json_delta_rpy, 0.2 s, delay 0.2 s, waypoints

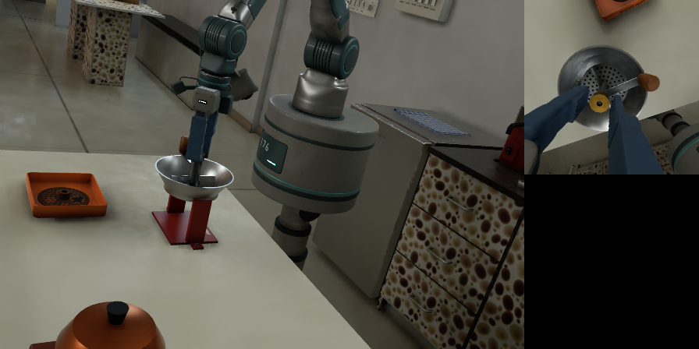R 517 251 181, 0 1 -100, -67 -74 -1, 37. Camera 1035 1236 580, -54 -77 -35, -84 49 22

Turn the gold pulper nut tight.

{"arm": {"position": {"x": 7.1, "y": -2.8, "z": 0.0}, "rotation": {"roll": -0.2, "pitch": -0.4, "yaw": 28.6}}}
